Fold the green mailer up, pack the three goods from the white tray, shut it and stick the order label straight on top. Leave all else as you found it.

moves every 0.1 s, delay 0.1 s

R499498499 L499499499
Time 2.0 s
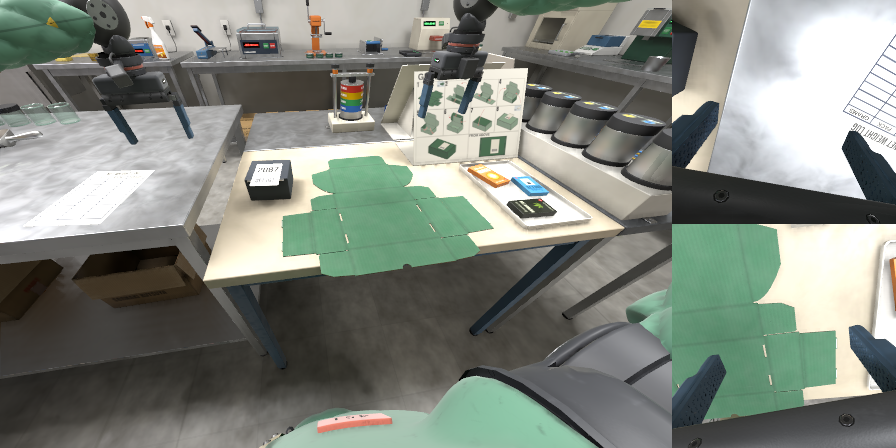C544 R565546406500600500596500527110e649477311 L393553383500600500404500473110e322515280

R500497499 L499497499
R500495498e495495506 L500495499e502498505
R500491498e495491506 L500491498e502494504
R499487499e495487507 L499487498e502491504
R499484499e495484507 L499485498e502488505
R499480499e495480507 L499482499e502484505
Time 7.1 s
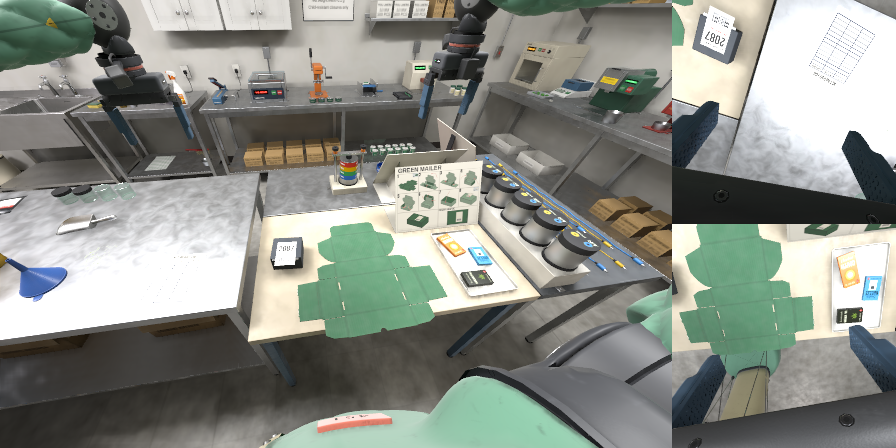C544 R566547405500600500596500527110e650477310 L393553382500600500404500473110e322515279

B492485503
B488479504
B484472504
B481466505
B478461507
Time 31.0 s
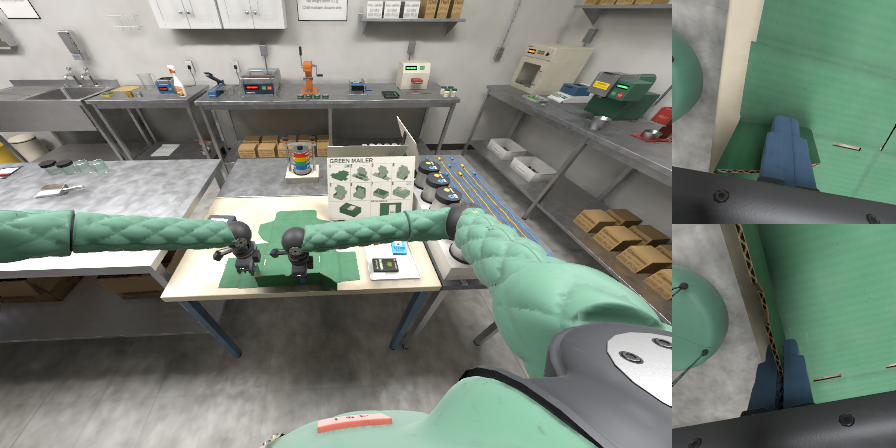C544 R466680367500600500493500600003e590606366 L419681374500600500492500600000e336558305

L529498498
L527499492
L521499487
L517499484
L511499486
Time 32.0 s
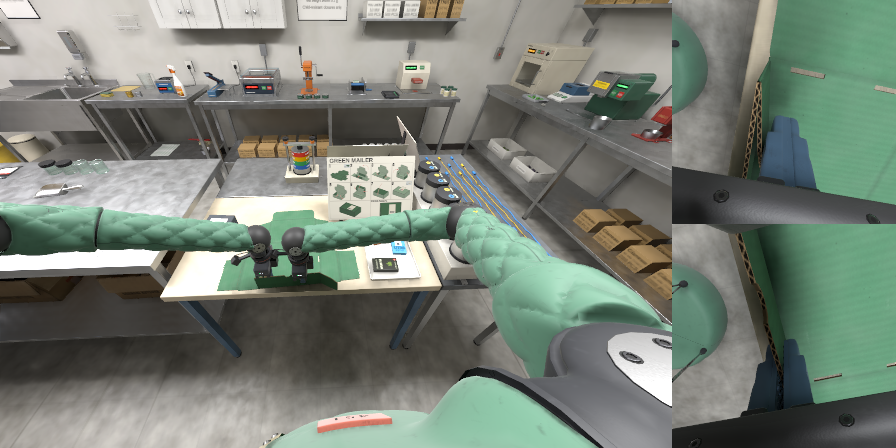C544 R466680366500600500491500600003e590606366 L435680369500600500492500600000e343560312

L480499516
L475499512
L473499506e492498492
L473496500501501500510
L472482496501505499508
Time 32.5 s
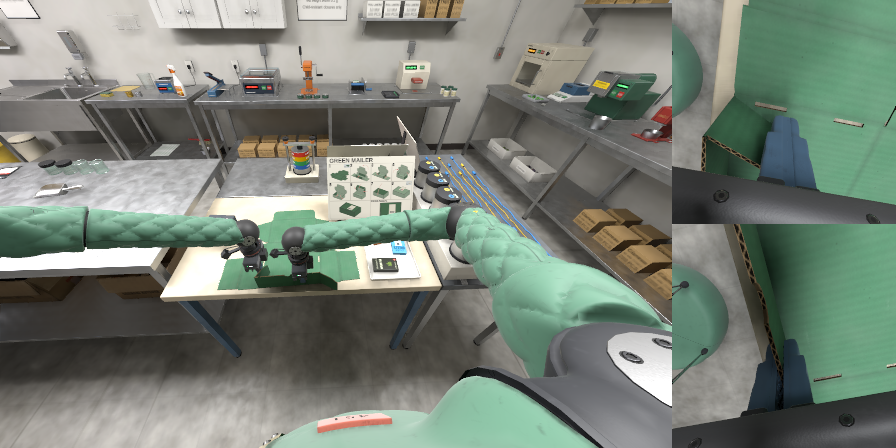C544 R466680366500600500492500600003e590606366 L423681375500600500492500600000e339559309

L472469496501511497516
L476467505503521493500
L480472516504529491531e485493481
R501505500500501500500 L484478523506532490500e492499489
L488482526507532490512e493506490
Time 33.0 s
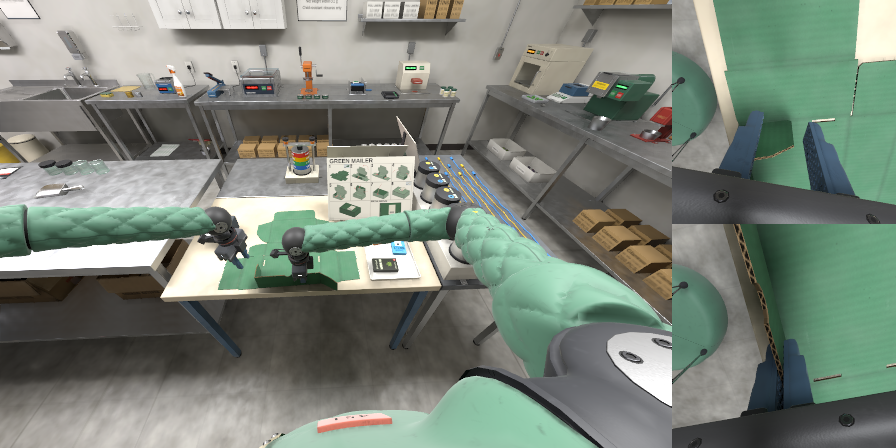C544 R466681367500600500492500600003e591607366 L410667379512599503528494596037e328553296

L490488526509531490500e497514495
L492491528510531489511
L495495530512531489500
L497499531513530489510
L498501531514530489500e509533507
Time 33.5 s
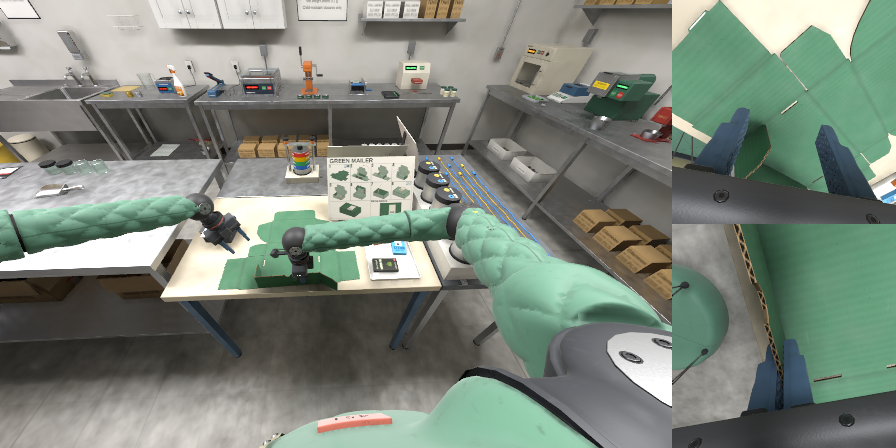C544 R466680367500600500492500600003e591606366 L405662395535593507572468561069e325559291

L499501531515530489510e513533512
L499502531515529489500e517536515
L499502527513527489500e520536517
L499500516508517493500e516525514
L501499505504506498500
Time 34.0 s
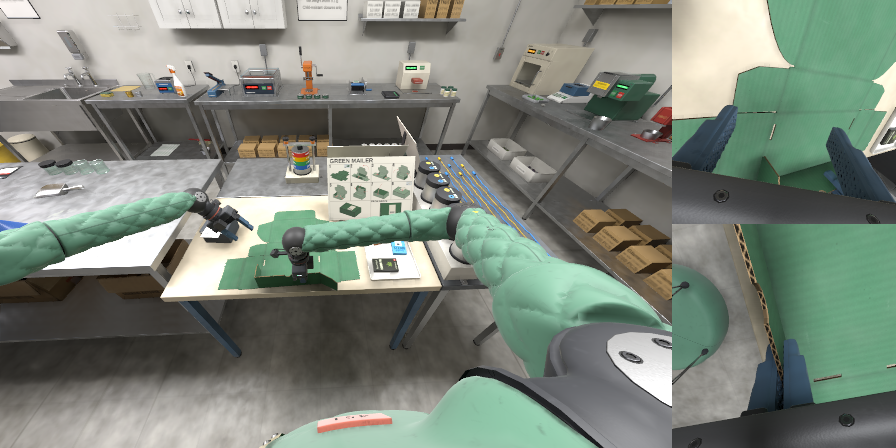C544 R466681366500600500492500600003e591606366 L403664411557582504582443509080e331575295

hold
hold
R501499499500501502500 L502506498500499500500
R502494499500501505500 L503512497
R503490500500500508500 L506515497500499501500
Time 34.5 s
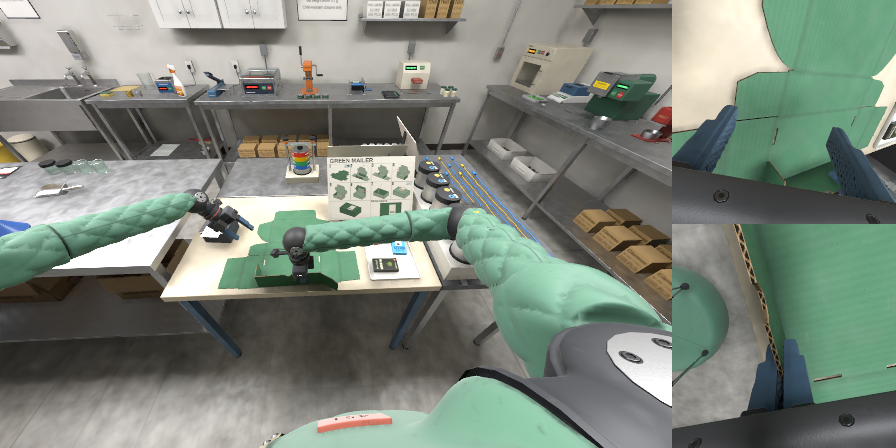C544 R466680366499600500493500600003e592606366 L404666411558582505581442506080e332577295

R504487499499500509500 L509515499500499501500
R505488499499500509500 L512516499e514513513
R504490499499500508500 L513518500e516514515
R503494500 L513517501e516515514
L514515500e515514512
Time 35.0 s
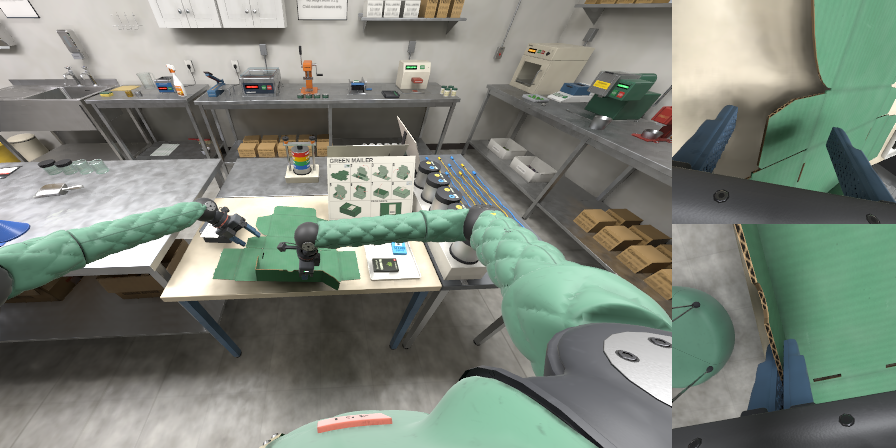C544 R468675366484599499492500600003e601606362 L408676411557582505582443507080e334582297

R500499499 L515509501e514511512
R500500499 L515502501500500500496e512508510
R499503499500500498500 L511497500e510505509
R498507498501500494500 L507494499500500500489
R497509498501500492500 L505492499
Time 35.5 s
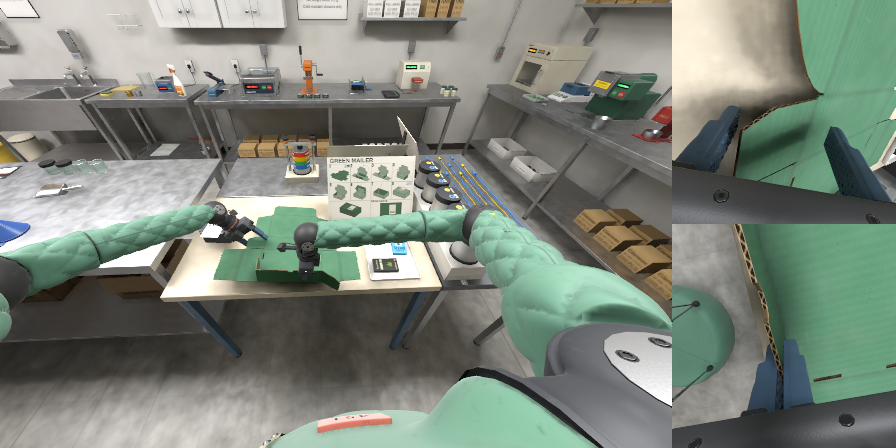C544 R468676366488599499493500600003e601606362 L415679411557582505582443507068e338585300

R496510499501500492500 L506491499500500501492
R497509499501500493500 L510488500500500504500
R499508499500500495500 L516487501500500507494
L521489501499500511500e517481526
R502504499 L524495501499500514496
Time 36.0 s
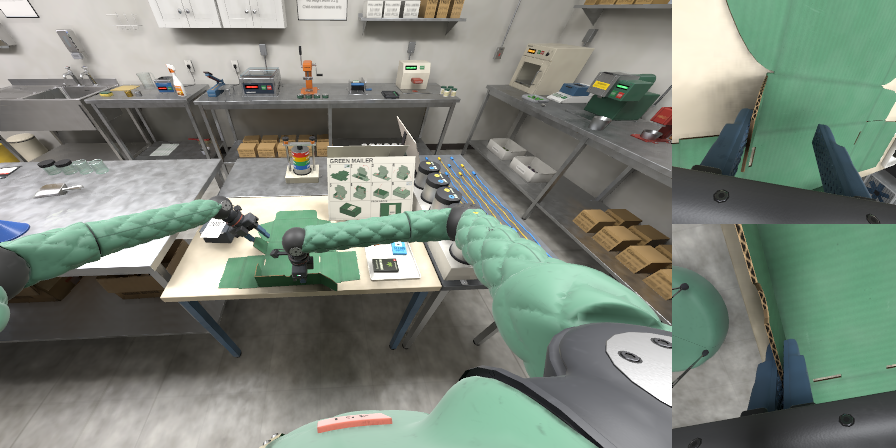C544 R466681366500600500493500600003e592607365 L421674412551586505586449508054e339580303

L524500502499500515500
L524505502498500516496
L522511501498500515500
L520515501499500514500e535494531
L516517501499500512500
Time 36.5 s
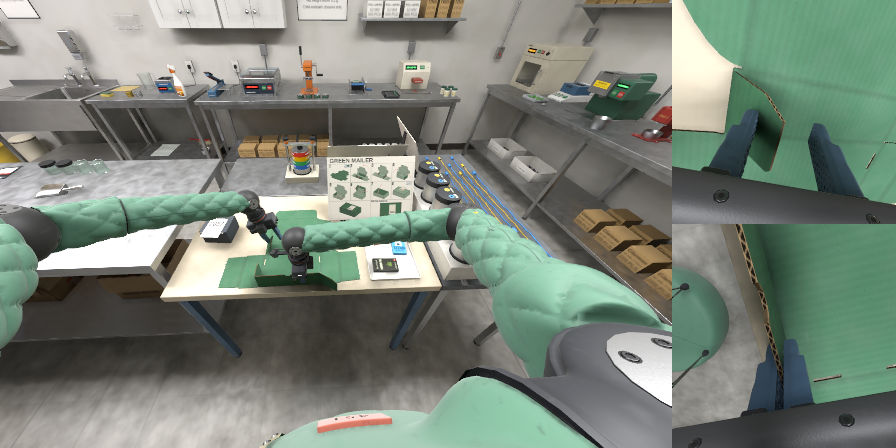C544 R466680366500600500493500600003e591607365 L432677413526597502596474509046e350569317

L512516501499500510500
L507515499500500507500
L504511499500500504500
L501506499
L500501499
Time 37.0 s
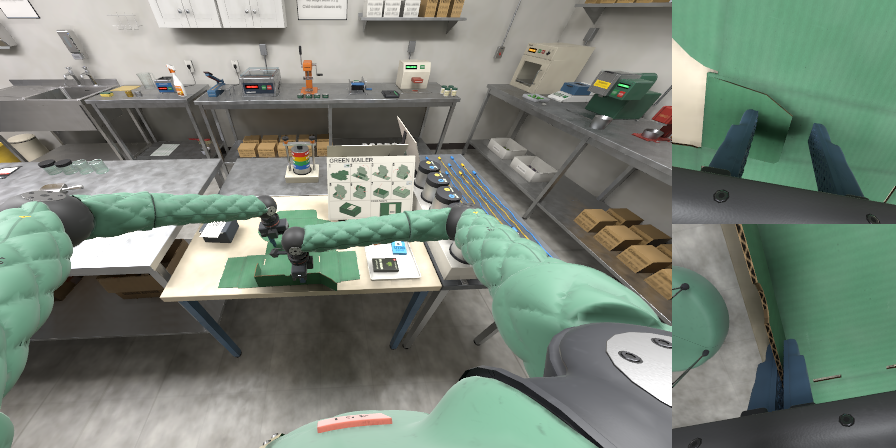C544 R466680366500600500493500600003e590607365 L437685413512599501599488509046e361568326

L498493498500500502500
L495486498500500504496
L488480498500500505500e501487502
L482479497499500506492e500486502
L477483497499500506500e498491500
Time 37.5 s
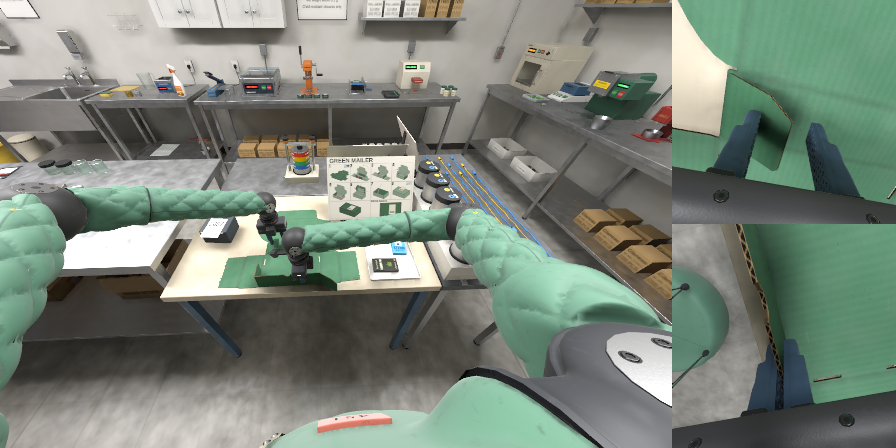C544 R466681366500600500493500600003e590607365 L433680413506600501599494509038e360564326

L475489497500500505500e497496499
L484494498
hold
hold
hold
R502504499500499500523
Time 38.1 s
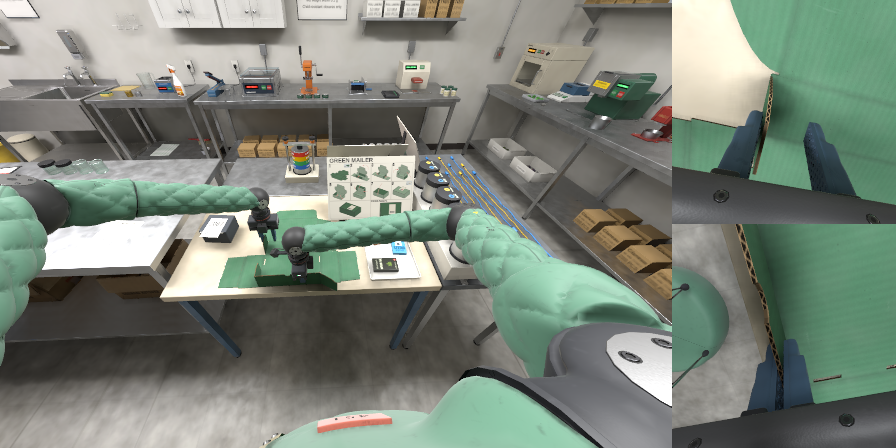C544 R466680366500600500493500600003e591607365 L425676412500600500600500509038e357558324

hold
hold
hold
L500497498
R500491499 L495483495500495500500
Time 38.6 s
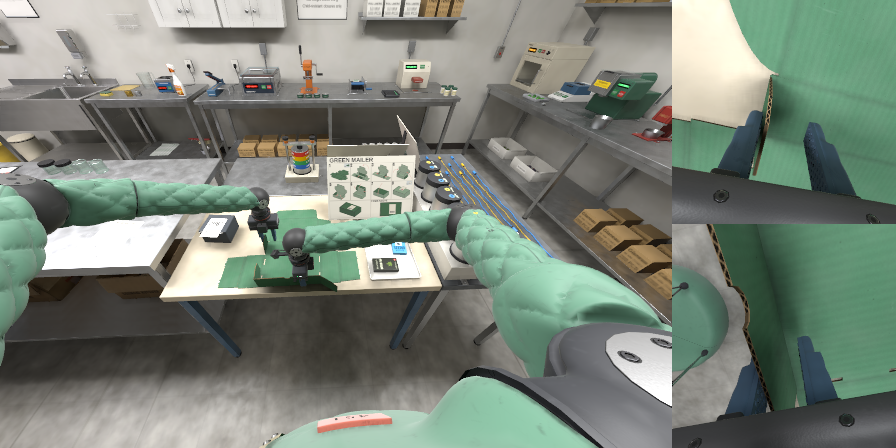C544 R466682366500600500493500600026e591607365 L425676412500600500600500509038e357558324

R500482498501500500503 L489465490500488500500e489484492
R500476498 L493465480500480500500e487481491
R500475498500501500500e498491506 L503477469500471500500e489487492
R504479497 L511492462499467500500e492497494
R506478498500500500497 L514495463499466500500e494498496
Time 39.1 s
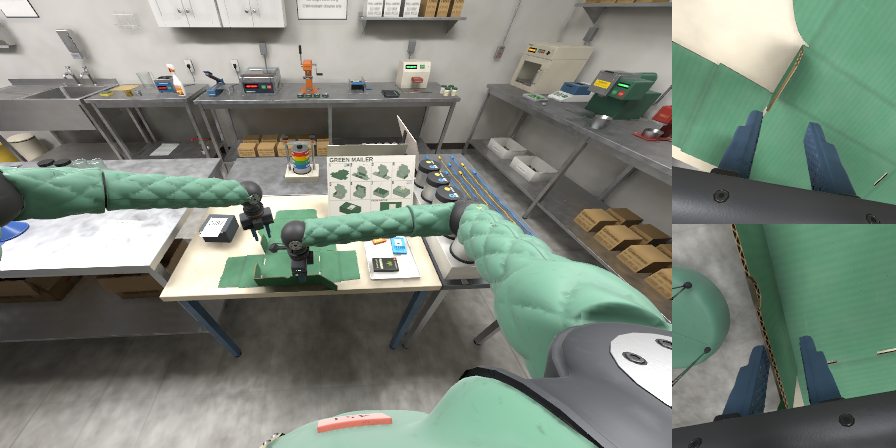C544 R467672366500600500493500600029e592604367 L424663402500600501590500544038e350549319

R509482495e501496500 L515501462499466500500e496503496
R509481496500500500494e506494501 L516500462500466500500e496503496
R513486494 L516500461500466500500e495504496
R518493493500500500494e506494498 L516499461500466500500e497504497
R521498491e517501494 L516499460499466500500e497505498
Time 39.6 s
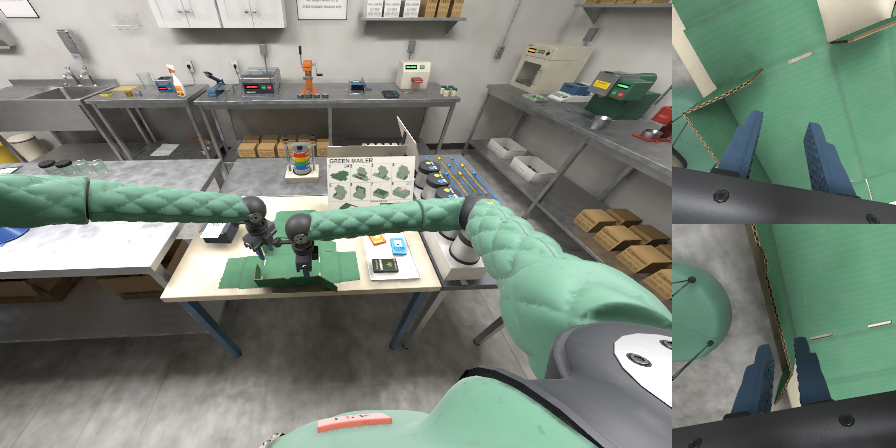C544 R472664363500600500493500600013e597599366 L432664381500600501546500589038e345548314

R522500491500500500495e518503492 L515500462499467500500e497508497
R522500492 L514509467500471500500e499512500
R520504492500500500493 L510523474500477500496
R520506492 L506534484499486500500
R519505492 L502537494500495500484
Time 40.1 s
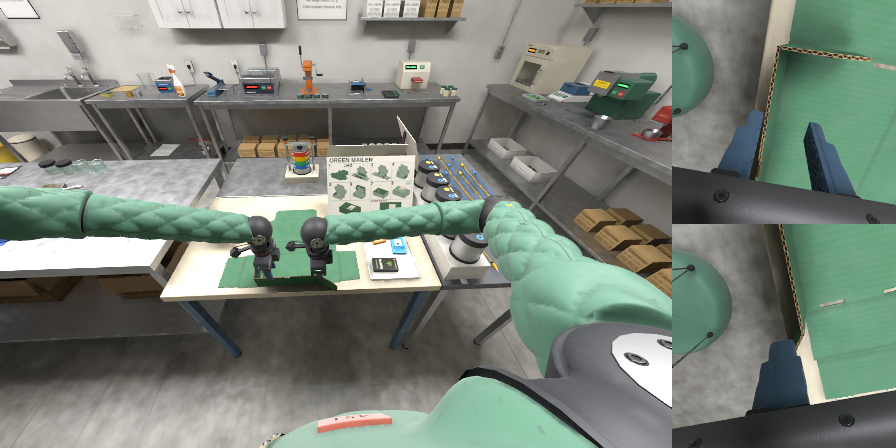C544 R483664360500600501493499600000e608598363 L439670365499600500495500600038e342550313

R515510493 L500530498
R508516496 L500513499500500499478
R504520497 Le505502504
R503521497
R501513498 L500501498
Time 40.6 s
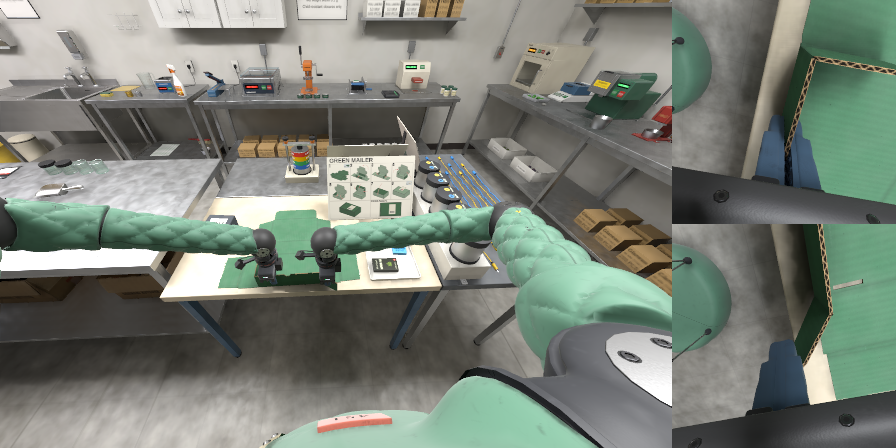C544 R489673357500600500493500600000e614600359 L439680364500600500493500600003e344559314

R500504499 L499503498
R500500499 L499504498
hold
hold
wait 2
R499498499
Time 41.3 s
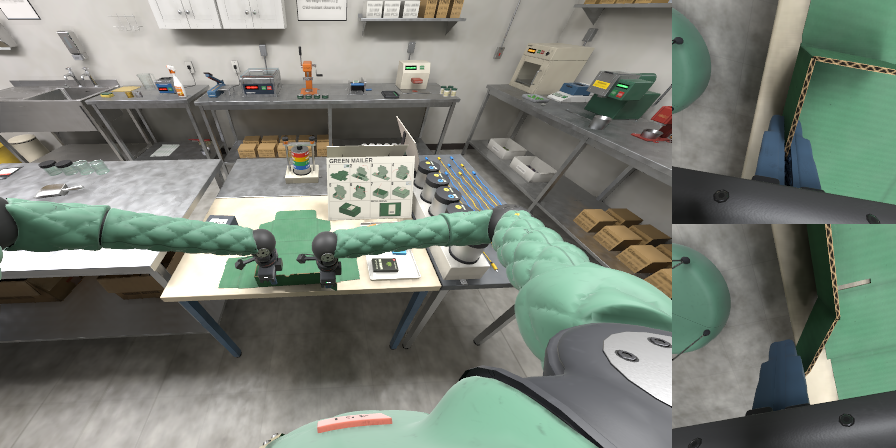C544 R489676358500600500493500600000e614602358 L439681365500600500493500600003e344558314

R498498499
hold
hold
R505507504
R510514510
R512512516
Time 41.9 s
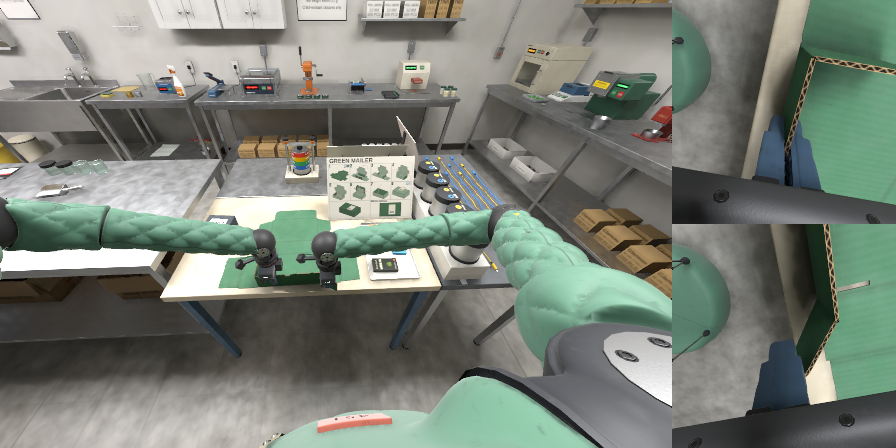C544 R490677358500600500493500600000e614602358 L439681365500600500493500600003e345558315

R511508521
R507508525e500495503 L499504499
R503508527
R496508526
R491508524
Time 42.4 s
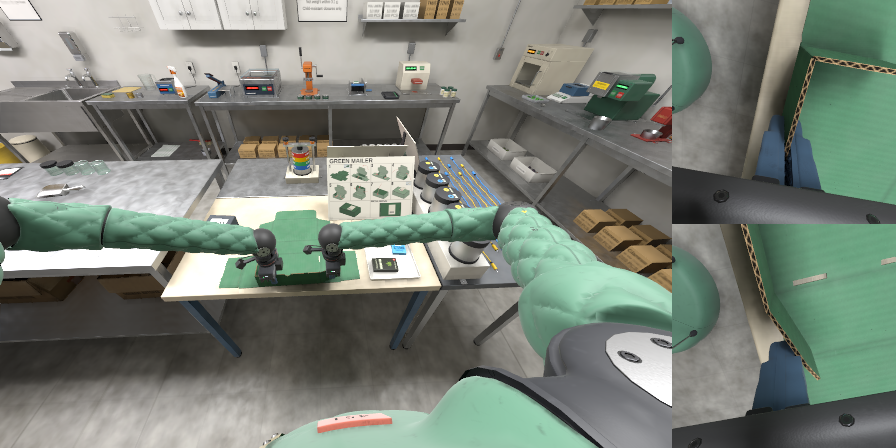C544 R493678371499600501492499600000e616599359 L439681366500600499493501600003e345559316

R484508520
R478506516
R473503508
R471497501
R472497493
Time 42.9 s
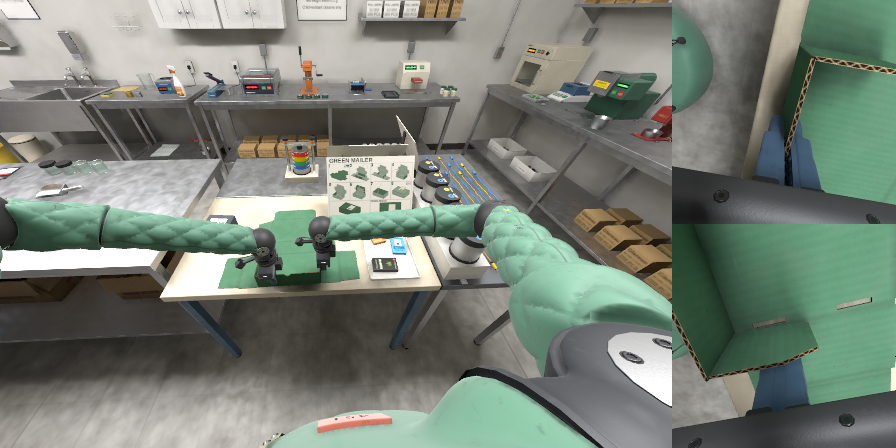C544 R483681380500600500493500600000e606601362 L439680365500600499493501600003e344558314

R475498487
R481499484e479504505
R485499482
R491498485
R495499489
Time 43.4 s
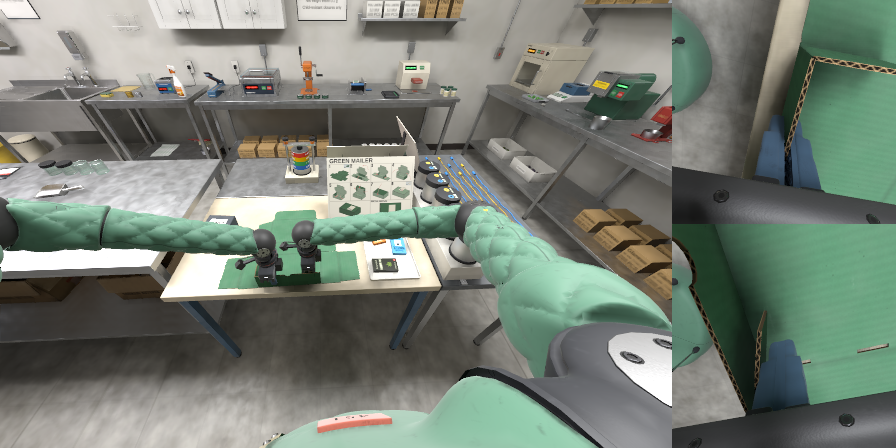C544 R471681374500600500493500600000e595604365 L439681365500600500493500600003e345559314

R497499493
R499499497
R504499506
R509499515
R517498519
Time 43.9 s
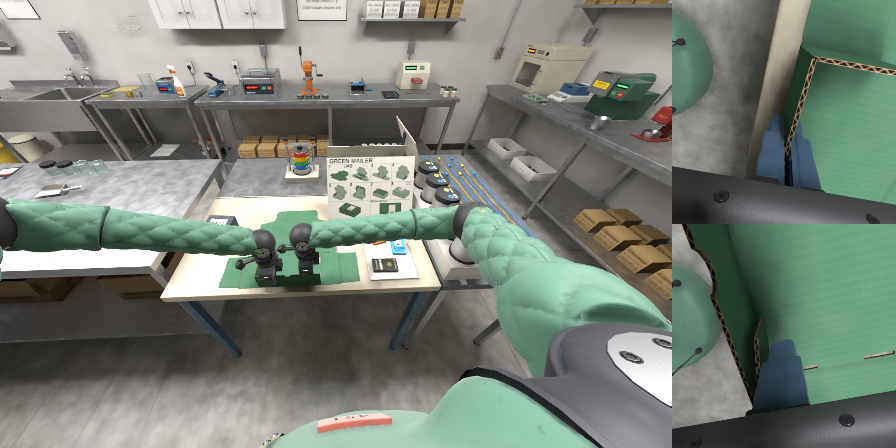C544 R471681373500600500493500600000e595605365 L439681364500600500494500600003e345559315

R523498516
R527499510
R527496504500499500510
R529483501500494501508
R529469501501488504518
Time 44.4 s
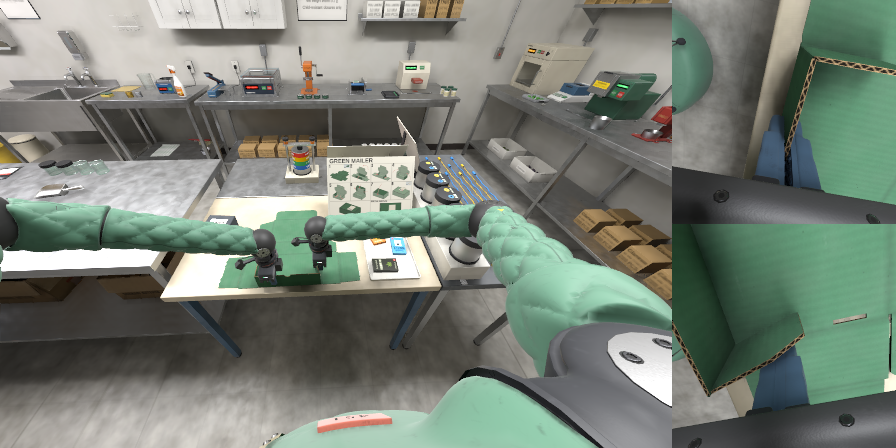C544 R483681380500600500493500600004e606601362 L439681364500600499494501600003e344559314

R523467509502480507500e532475494
R517472519503472509531
R511478524504469510500
R509482527505468511515
R506487528507468512500
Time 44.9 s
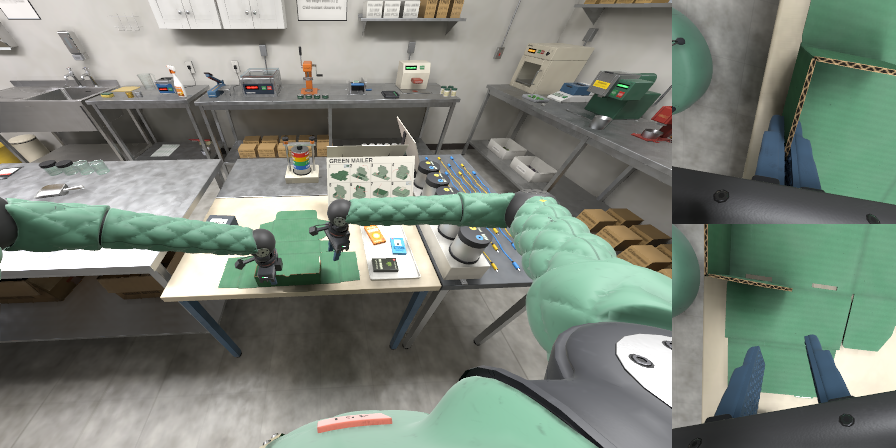C544 R494666387486599502454492588037e623589358 L439681365500600500493500600003e344559315

R504491529509468512511
R501495530510470512500
R499498531511470513510e504500497
R498501531512470514500e501503498
R498502531512470514510
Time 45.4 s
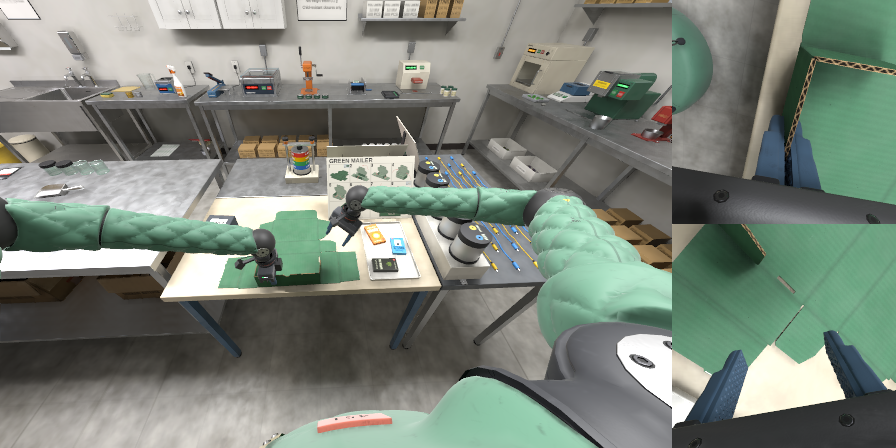C544 R496662404462593502418466545070e631586354 L439681365500600499493501600003e344559314

R497502530512471513500
R497501527512473512500
R498500517508483508500
hold
hold
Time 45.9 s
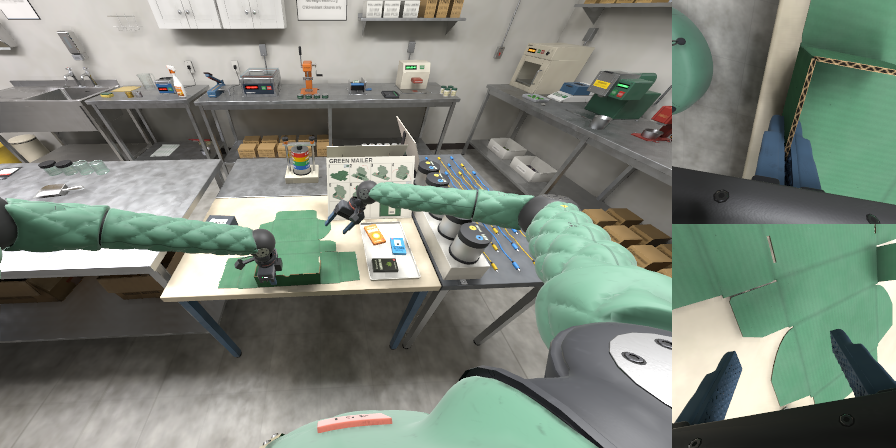C544 R495664418443582496418443495080e630590352 L439681364500600499493501600003e344559314

hold
hold
hold
R498506498 L499499499501500498500
R497512497 L498496499501500495500
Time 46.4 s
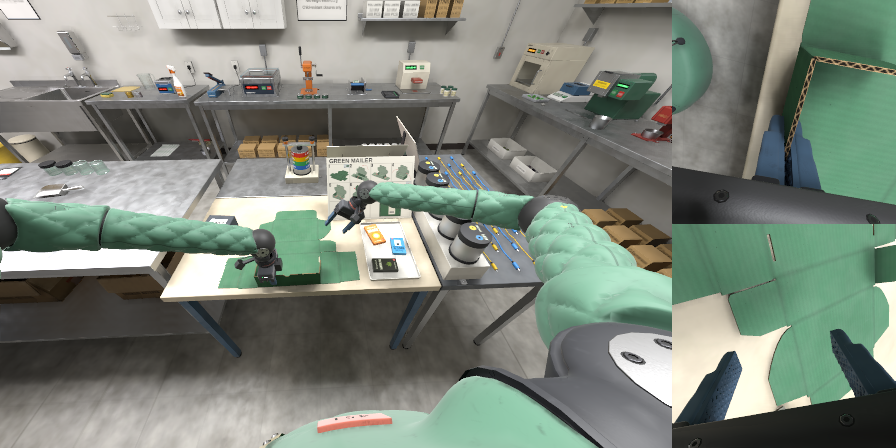C544 R495664419443582496418443494080e630590352 L439681364500600500493500600003e344559314

R494515496 L497493499501500491500
R491515496 L496492498501500489500
R488516497e483509508 L496493498501500489500
R488518498e482510508 L496494498501499490500
R488517499 L498496499500499494500
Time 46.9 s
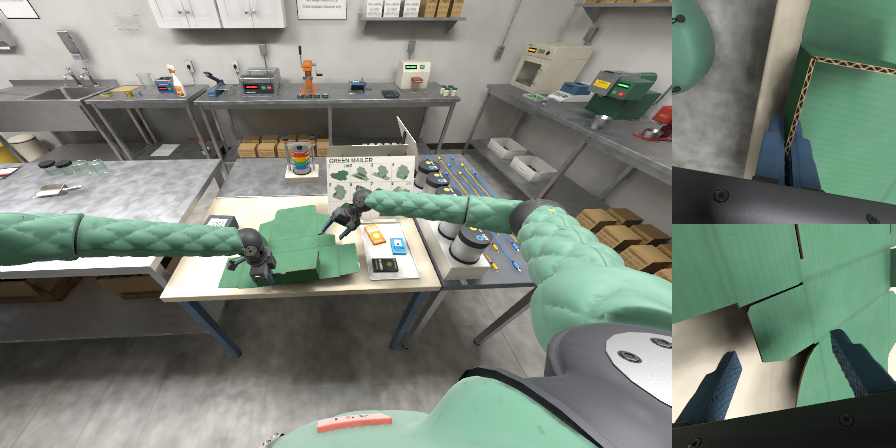C544 R491673417443582496418443494080e627594353 L437678364516599501494500600003e337560306

R487515498
R486509498
R485503498500501500496 L500500499
R488498498 L501502498500500503500
R493494498500500500488 L503504498500500507500
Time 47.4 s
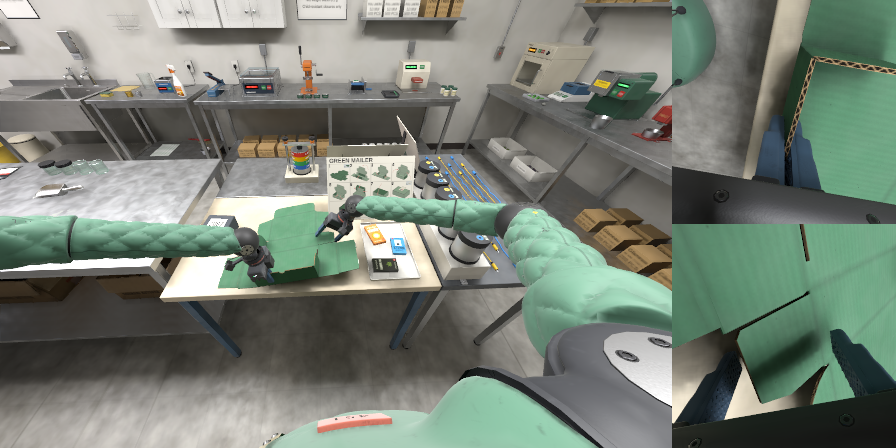C544 R484679417443582496418443495080e620598355 L437678364518598501493500600003e335560303

R496492498 L504505499499500510500
R495490498501500499492 L504505499499501511500
R490488498501500496500 L503506499500501508500
R484486498500500492494 L502506499500501505500
R479490498500500489500
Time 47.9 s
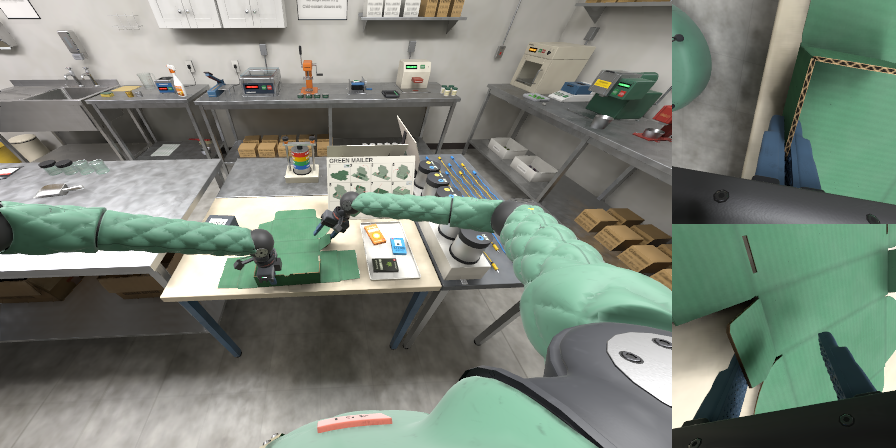C544 R480675416446584497416446494054e617597357 L439681364500600500493500600003e342559312

R477495497501500487496 L499503498500500500500
R476501497501500485500e457491523
R476505498501500484496
R478510498502500484500
R481514498502500486500
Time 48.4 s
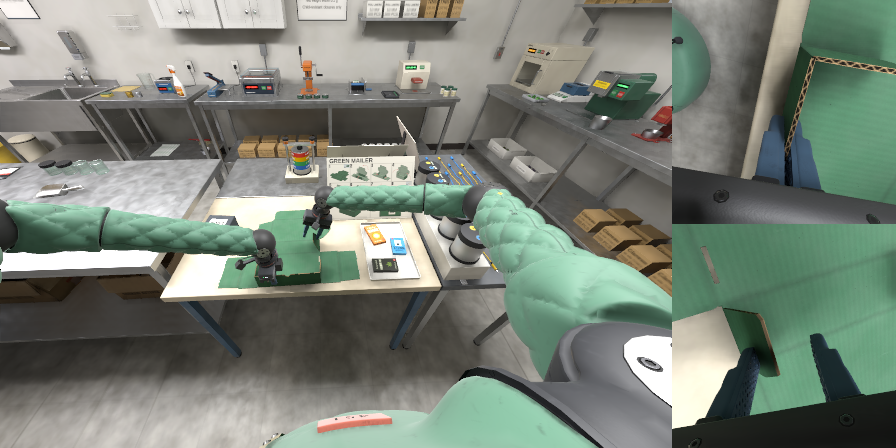C544 R468676416469595498405469494046e600591368 L439681365500600500493500600003e344559314

R484517497501500488500
R489518498500500490500
R492516498501500493500
R496511499
R499506499500500499500
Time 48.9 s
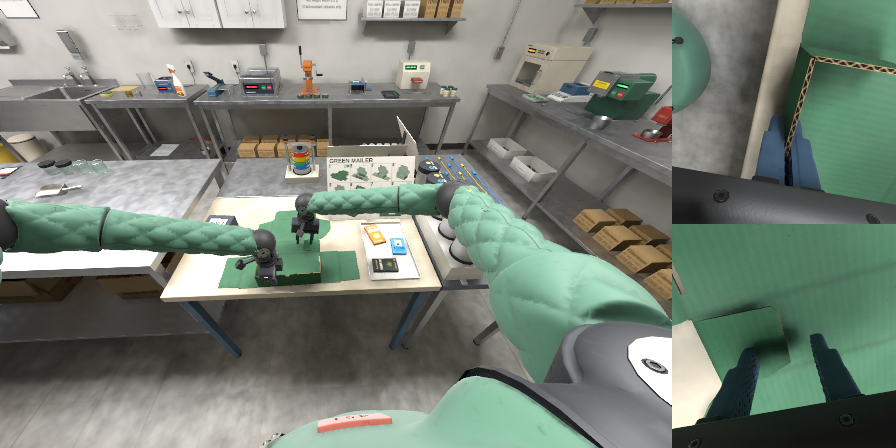C544 R462685415487599499401487494046e583592373 L440681364500600500493500600003e345559314

R500500499499500499500
R502493499497500498500
R505486499495500496496
R512481500490499494500
R518480500486499493491e489491505
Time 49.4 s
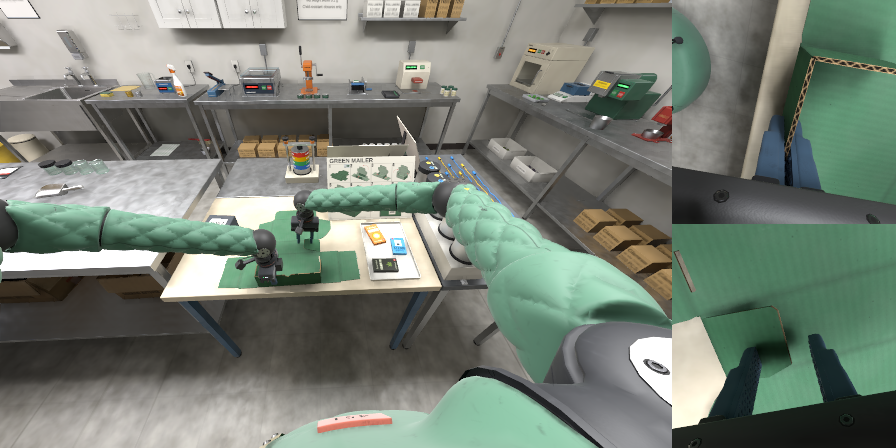C544 R463682416492599493401492494042e581591374 L440681364500600500493500600003e344559314

R524484500484499493500e491494504
R526488501484499494500e492499502
R518493500489500497500
R506496499496500499500
hold
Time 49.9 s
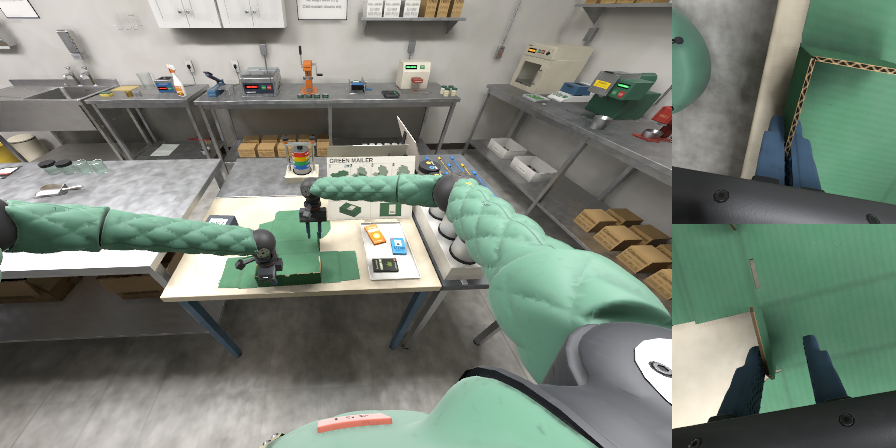C544 R474676416501595470400499494034e581588375 L439681364500600500493500600003e344559313

L499503498
R500500499498500500496
R503504497490500499500
R506507495481499498493
R508509495477499498500
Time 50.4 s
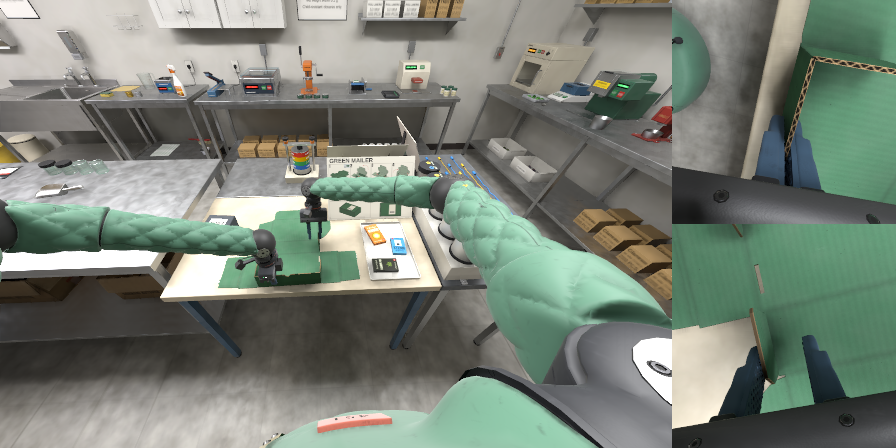C544 R474677416503591459400500493027e579589375 L439681364500600501493499600003e344559314

R508509495477500498497
R508508495477500498500
R507507494478499499476e457519497
R505504495486499499500
hold
